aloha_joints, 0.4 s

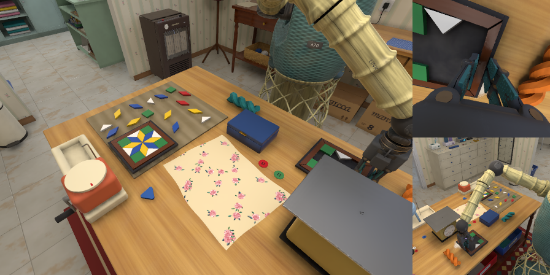R joints 113 -5 53 91 -62 -53 -78, 663 236 32, 0 1 -100, 40 92 1, 23. Torso joints 604. Base. Camera 1185 -66 577, -64 -29 -71, -40 92 -1
[1.974, -0.086, 0.918, 1.590, -1.082, -0.930, -1.355, 0.20, 0.604, 0.000, 0.000, 0.000]

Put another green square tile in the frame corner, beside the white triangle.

[2.004, -0.065, 0.925, 1.615, -1.066, -0.938, -1.346, 0.43, 0.604, 0.000, 0.000, 0.000]
